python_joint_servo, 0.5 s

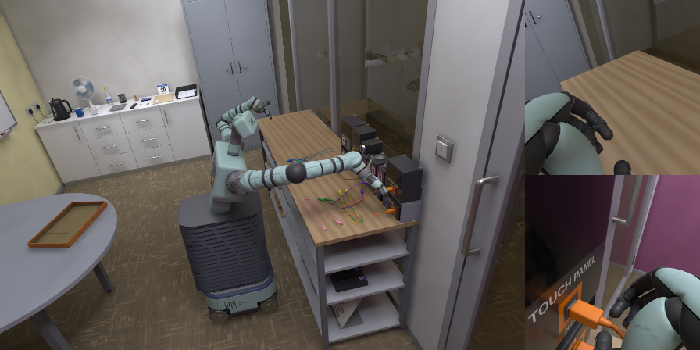R joints 124 68 -110 65 -135 81 -71, 761 -441 132, 57 0 -82, 1 -100 0, 9, tips 15 24 91, 15 55 92, 5 37 62. L joints 141 129 -85 131 -156 131 -113, 423 481 242, 52 -5 -85, -10 -100 0, 15, tips 14 -20 91, 14 -59 92, 6 -36 62. Torso joints 95. Base. Camera 114 -1619 1013, 8 87 -49, 98 -16 -13
right.servo_j([2.161, 1.179, -1.920, 1.137, -2.355, 1.416, -1.243])
right.gripper.move(0.009)
right.move_thumb(0.015, 0.024, 0.091)
right.move_index(0.015, 0.055, 0.092)
right.move_middle(0.005, 0.037, 0.062)
left.servo_j([2.461, 2.253, -1.476, 2.284, -2.714, 2.293, -1.980])
left.gripper.move(0.015)
left.move_thumb(0.014, -0.020, 0.091)
left.move_index(0.014, -0.059, 0.092)
left.move_middle(0.006, -0.036, 0.062)
torso.move(0.095)
base.move(0.000, 0.000, 0.000)

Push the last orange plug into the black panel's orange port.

right.servo_j([2.158, 1.168, -1.917, 1.117, -2.349, 1.413, -1.252])
right.gripper.move(0.000)
right.move_thumb(0.015, 0.032, 0.088)
right.move_index(0.016, 0.043, 0.088)
